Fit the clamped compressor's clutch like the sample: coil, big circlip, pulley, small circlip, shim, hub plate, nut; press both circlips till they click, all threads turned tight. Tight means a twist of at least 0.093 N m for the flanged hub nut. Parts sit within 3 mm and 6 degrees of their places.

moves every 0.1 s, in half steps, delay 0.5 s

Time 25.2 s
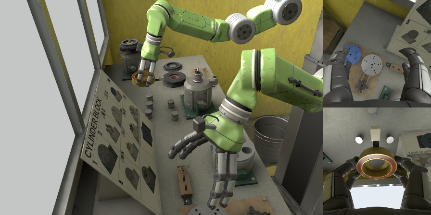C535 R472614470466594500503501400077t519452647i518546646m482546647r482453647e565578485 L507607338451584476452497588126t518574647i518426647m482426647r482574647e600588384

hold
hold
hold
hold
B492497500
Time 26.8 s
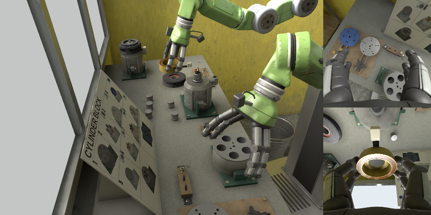C535 R502604476466594497508500400077t519452647i518546646m482546647r482453647e588574498 L532606357451584476452497588126t518574647i518426647m482426647r482574647e622588401

hold
hold
hold
hold
hold
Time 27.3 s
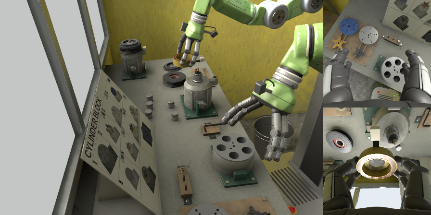C535 R513604485466594497508500400077t519452647i518546646m482546647r482453647e601574508 L543607365451584476452497588126t518574647i518426647m482426647r482574647e635588411

hold
hold
hold
hold
hold
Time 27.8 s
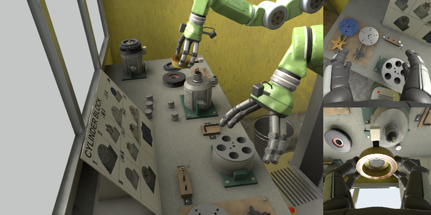C535 R512604484466594498508500400077t519452647i518546646m482546647r482453647e601574508 L542607364451584476452497588126t518574647i518426647m482426647r482574647e635588410

hold
hold
hold
hold
hold
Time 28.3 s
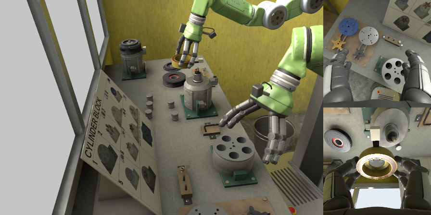C535 R512605484466594498508500400077t519452647i518546646m482546647r482453647e601574508 L542608364451584476452497588126t518574647i518426647m482426647r482574647e635588411

hold
hold
hold
hold
hold
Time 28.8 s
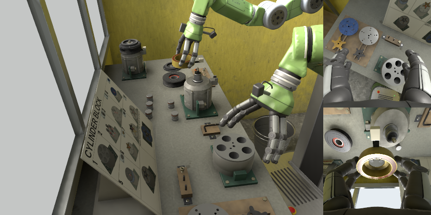C535 R512604484466594498508500400077t519452647i518546646m482546647r482453647e601574508 L542607364451584476452497588126t518574647i518426647m482426647r482574647e635588411

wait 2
R517498493
R531496483
R545496473
R552496469
R552504471
R543512476
R525524485
